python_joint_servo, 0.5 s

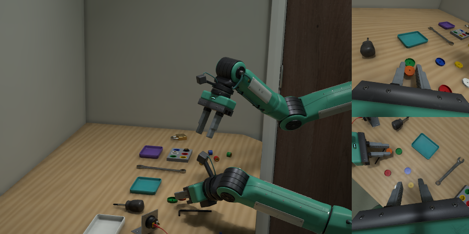R joints 67 6 -40 75 -136 97 1, 759 -15 176, 36 26 -90, 66 -75 4, 36. L joints 44 22 -29 71 -108 49 -40, 823 151 39, 61 -67 -43, -74 -67 1, 25. Torso joints 556. Camera 852 1678 700, 0 -96 -27, -100 -1 3
right.servo_j([1.165, 0.109, -0.693, 1.303, -2.369, 1.697, 0.024])
right.gripper.move(0.036)
left.servo_j([0.772, 0.384, -0.504, 1.239, -1.877, 0.850, -0.690])
left.gripper.move(0.025)
torso.move(0.556)

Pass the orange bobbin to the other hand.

left.servo_j([0.799, 0.349, -0.518, 1.185, -1.884, 0.836, -0.705])
left.gripper.move(0.015)
